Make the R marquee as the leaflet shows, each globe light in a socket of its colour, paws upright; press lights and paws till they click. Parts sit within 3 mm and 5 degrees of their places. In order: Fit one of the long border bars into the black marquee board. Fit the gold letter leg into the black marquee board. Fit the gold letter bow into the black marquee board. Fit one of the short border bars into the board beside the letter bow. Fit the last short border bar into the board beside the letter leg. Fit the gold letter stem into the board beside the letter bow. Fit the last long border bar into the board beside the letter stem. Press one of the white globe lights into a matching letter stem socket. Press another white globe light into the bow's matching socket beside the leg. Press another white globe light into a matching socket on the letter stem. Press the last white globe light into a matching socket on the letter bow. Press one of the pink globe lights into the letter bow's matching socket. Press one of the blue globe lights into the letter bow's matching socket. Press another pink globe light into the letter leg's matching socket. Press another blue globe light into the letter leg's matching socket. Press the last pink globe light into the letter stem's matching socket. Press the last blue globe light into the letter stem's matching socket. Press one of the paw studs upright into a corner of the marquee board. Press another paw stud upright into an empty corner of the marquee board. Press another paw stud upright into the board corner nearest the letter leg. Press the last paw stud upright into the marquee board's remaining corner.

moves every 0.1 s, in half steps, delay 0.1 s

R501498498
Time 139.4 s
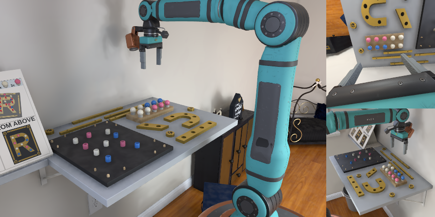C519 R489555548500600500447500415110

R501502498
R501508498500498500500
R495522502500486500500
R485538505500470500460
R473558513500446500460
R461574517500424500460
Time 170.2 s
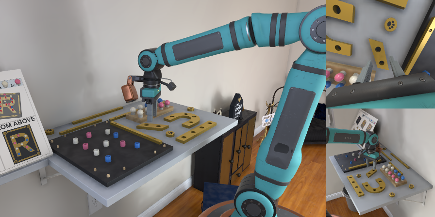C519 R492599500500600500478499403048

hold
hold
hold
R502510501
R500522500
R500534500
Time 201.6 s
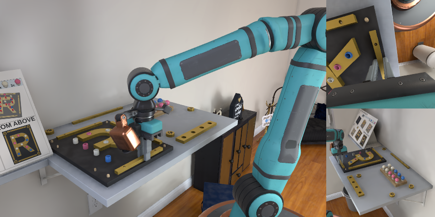C519 R488605432500600500575500434023

R502498501
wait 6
R504488501
R508478507
R524464525
R543458548500500500526
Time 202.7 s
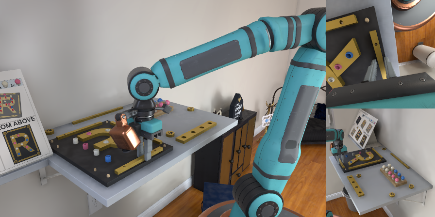C519 R488604433500600500575500434022

R569464580
R589474605
R602486621
R608494628
R606498622
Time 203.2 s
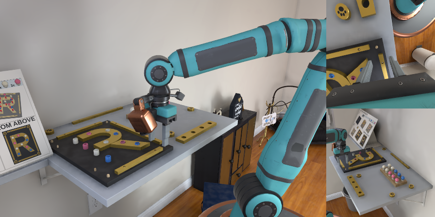C519 R501597448500600499576500434048

R602500616
R596500610
R589500605
R580504595
R563510575
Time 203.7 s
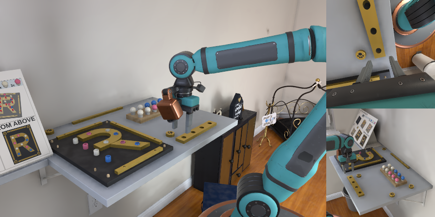C519 R520597471499600499576500434048

R546518553
R525520529
R512516513
R504510506
hold
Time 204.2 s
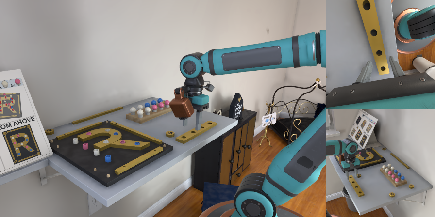C519 R529600482500600499575500434048

hold
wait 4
R499500497
hold
hold
hold
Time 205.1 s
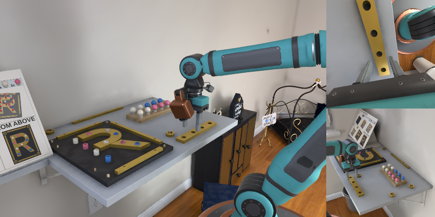C519 R529601482500600500575500434048

R500512500
R500524500
R500534500
R500534500
R500528500
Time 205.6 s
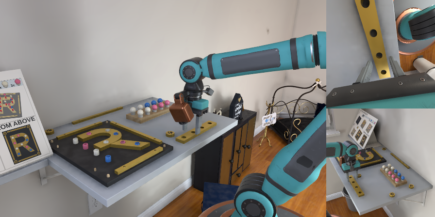C519 R529605482500600500575500434048

R500520500
R500512500
hold
hold
R500498500500500500460
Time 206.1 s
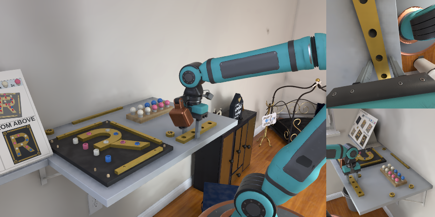C519 R529609482500600500575500434048

R500498500500500500460
R500498500500500500460
R500498500500500500490
R501498498500500500490
R501498498500500500490
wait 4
R500482500
R496464499500502500500
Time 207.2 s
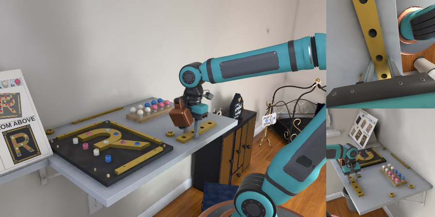C519 R529608482500600500575500434037

R479440494500510500500
R456430487500522500500
R418438474500540500500
R382458461500556500500
R355478453500568500500
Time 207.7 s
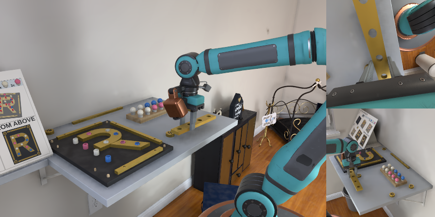C519 R523598480500600500568500427037

R342492447499576502500
R337498445499578502500
R337500445499580502500
R337500443499578502500
R336500443499578502500
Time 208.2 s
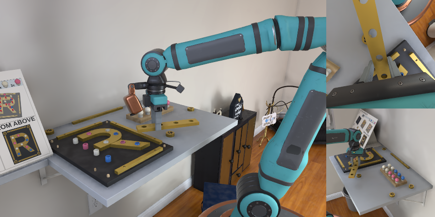C519 R493596470501600500525500403037

R337500443499578502500
R337500445499580502500
R337500445499580502500
R339498446499578502500
R352500451499572502500
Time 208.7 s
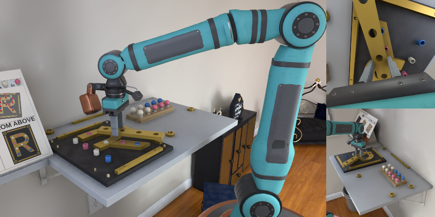C519 R461596459501600500471500404037

R371500457499562502500
R409504470499546502500
R445506480500528500500
R477506493
R494504498
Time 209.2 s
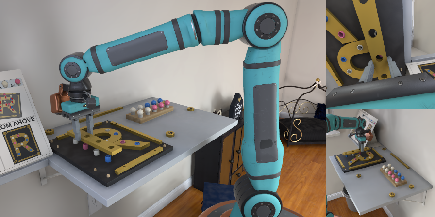C519 R437597451500600500436500423037

R500502500
hold
hold
R502498501
hold
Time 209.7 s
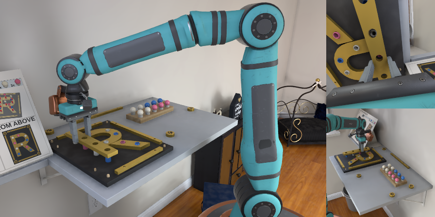C519 R435598451501600500434500425037

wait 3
R504496501
hold
hold
R504504501
R504512501
R504516501
R504514501
R504514501
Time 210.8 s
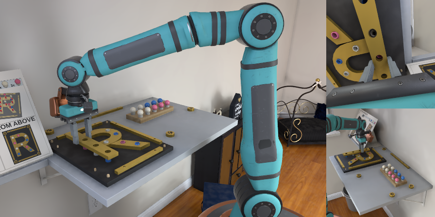C519 R436600451501600500434501425037

R502514501
R502516501
R502516501
R503512499
R503508499
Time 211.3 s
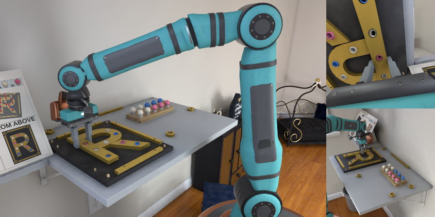C519 R436603451501600500434500425037

R502504501
hold
hold
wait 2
R504498500500500500510
R504498500500500500509
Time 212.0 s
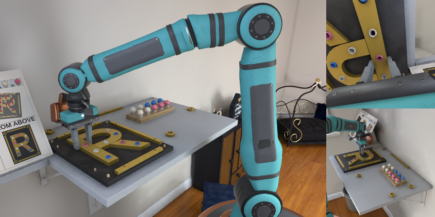C519 R436605451500600500434500425037

hold
R502498501
hold
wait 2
R504484501499502502500
R506468507499506504500
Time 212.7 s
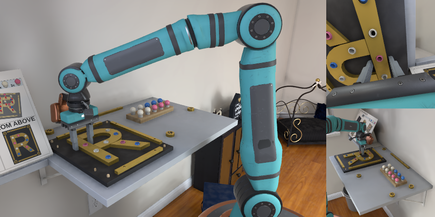C519 R436605451500600500434500425046

R516450530493518508500
R528440559488534513500
R543448597482558523500
R551462626478576532460
R550480649480588539460
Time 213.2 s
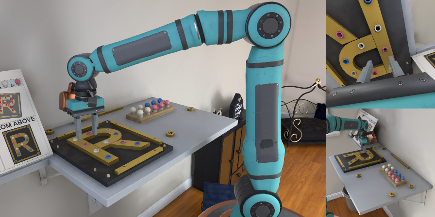C519 R439597459494600495424492436046

R538490662482594545464
R518496669488594545500
R500498670494594547500
R481498671501590546500
R465498667506586543500
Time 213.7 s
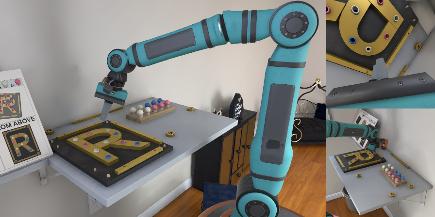C519 R445594490462593497408462494000

R451498666512582539500
R440498659516578536500
R437500645517570533500
R440502627519562529500
R454514594515546521500
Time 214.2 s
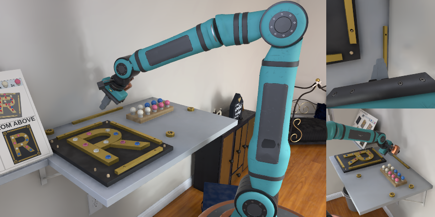C519 R436595523446579529431439538000

R467524560511530515500
R481530531507516509500
R491530511
R497520503
hold
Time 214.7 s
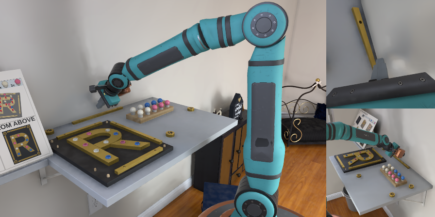C519 R429599536447571546447430547000

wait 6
R501498498
hold
hold
hold
R503506499
R503514499
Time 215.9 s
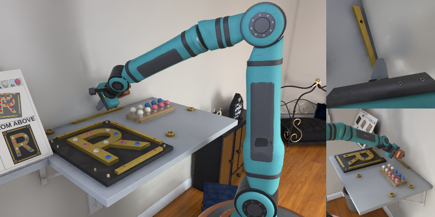C519 R429601535447571546447429547000

R503520499
R502520501
R502516501
R500512500
hold
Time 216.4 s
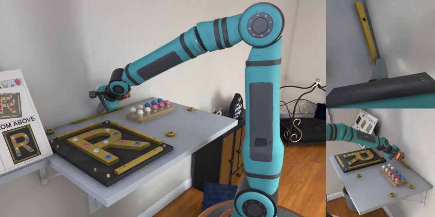C519 R429605536447571546447429547000

R501504498
R503504497
R507504492
R516504487
R523504481
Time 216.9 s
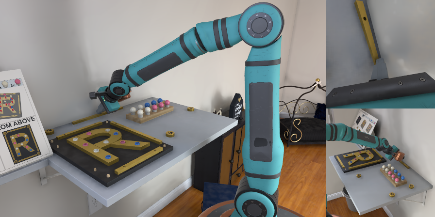C519 R429605535446570547447429547000

R529504477
R532502474
R533502472
R530502473
R524504477
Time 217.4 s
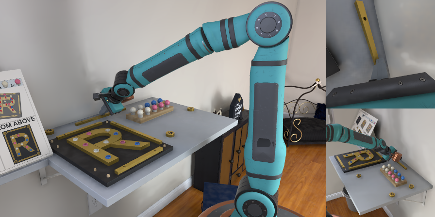C519 R434605531446570547447429546000

R519504484
hold
hold
hold
R503504497499500497500
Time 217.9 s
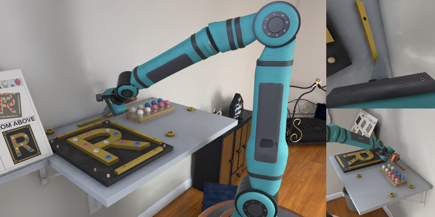C519 R437605529446570547447429546000

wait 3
R501496498
R501486496499500497500
R500474496494500493500
R499466493490500487500
R494468489480500479500
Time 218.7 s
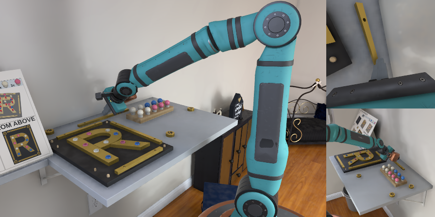C519 R437603528448572546446431548000

R490478481473500470500
R486488477467500463500
R485494472464498460524
R485496472461498456500
R487496473461498456500
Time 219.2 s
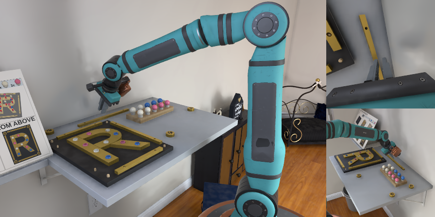C519 R435600524466589531433454559022

R486498475461500456500
R486498475463500459500
R489498478466500462500
R491498484472500467500
R496502490481500477500
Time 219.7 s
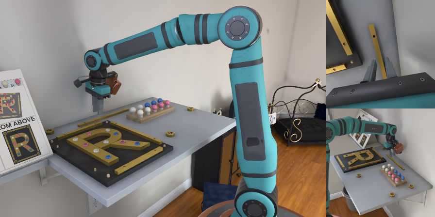C519 R432600520492599507425490565024

R499506493
R501508496
R501506498
hold
hold
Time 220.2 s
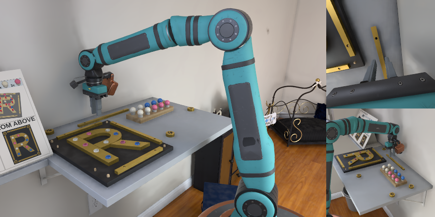C519 R431601519500600500425500566024

hold
hold
R502510501
R500522500
R500532500
R500532500
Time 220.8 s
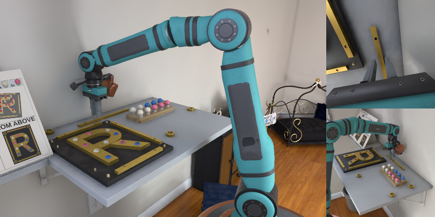C519 R431604519500600500425500566024

R502524501
R502516501
R502508501500500500500
hold
hold
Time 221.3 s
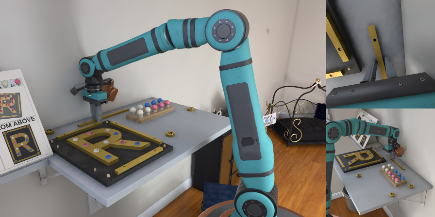C519 R431608519500600500425500566024

R503496499500500500476
hold
hold
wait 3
R502482494500498500500
R503466486500494500500
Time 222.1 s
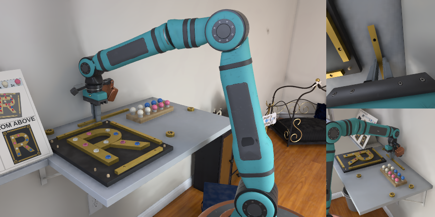C519 R431608519500600500425500566013

R507444455500478500500
R512434421500462500500
R517442382500444500500
R520458355500430500500
R522478338498422499500
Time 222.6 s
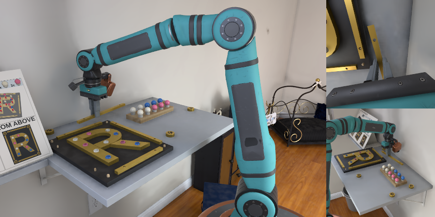C519 R432599509500600501415500552013

R524490333498418499500
R525496331498418499500
R526498329498418499500
R524498328497418501500
R526498329497416501500
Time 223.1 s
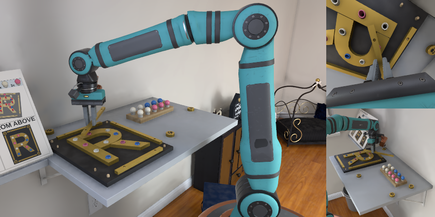C519 R436597476500600501400501500013

R526498329497416501500
R526498329498418499500
R525500336498422499500
R522502349498428499500
R518506385498444499500
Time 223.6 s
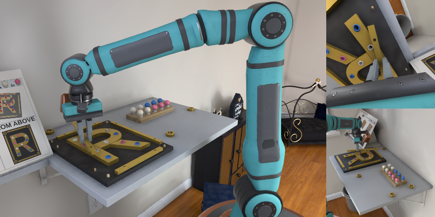C519 R441597442500600501416501446013

R512510421497462501500
R508514458497480501500
R505512483
R502508494
hold
